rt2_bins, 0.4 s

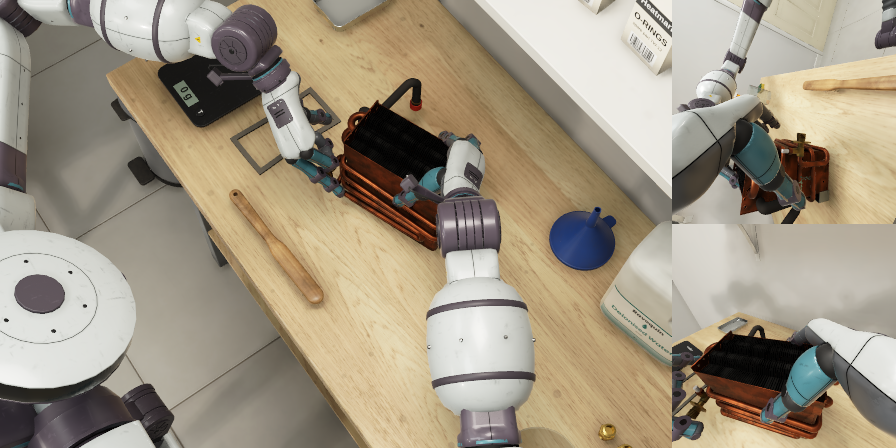R 768 -21 157, -15 54 -83, 95 32 4, 113, tips 27 -5 154, 33 132 153, 7 125 155. L 663 108 148, 52 -25 -82, 44 90 0, 85, tips 21 14 151, 22 -129 153, 9 -54 93. Camera 265 -552 1464, 23 37 -90, 82 -57 -3

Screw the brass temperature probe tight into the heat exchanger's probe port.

0 128 128 128 128 128 128 43 128 128 128 128 128 128 128 128 128 129 127 129 132 134 131 123 128 113 129 128 139 129 128 128 128
